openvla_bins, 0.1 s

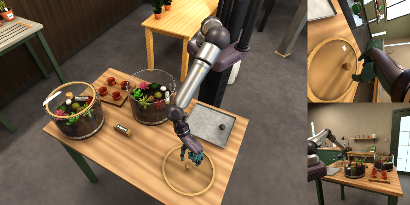R 163 261 891, -16 92 36, 91 28 -30, 33, tips 15 13 124, 15 80 125, 6 43 74, -10 40 66, -21 39 60. Base. Camera 930, -4 -66 -75

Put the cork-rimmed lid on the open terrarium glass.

128 133 133 128 128 128 89 128 128 128 128 128 128 128 128 128 128 128 128 128 128 128 128 128 128
